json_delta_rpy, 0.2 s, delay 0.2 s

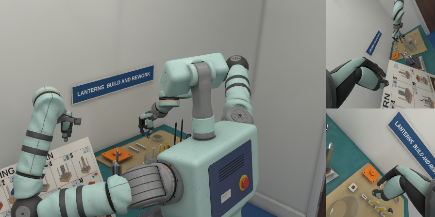R 469 -227 166, 1 1 -100, 100 -6 1, 6, tips 13 26 104, 13 53 105, 6 37 61. L 425 199 324, 10 -14 -98, -58 80 -17, 9, tips 13 -29 105, 18 -50 105, 4 -50 106. Base. Camera -573 1013 957, 57 -73 -39, -78 -63 5

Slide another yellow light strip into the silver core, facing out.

{"right": {"position": {"x": 4.5, "y": -26.7, "z": -27.0}}, "left": {"position": {"x": 0.1, "y": -0.4, "z": 0.1}, "grip": 0.10}}
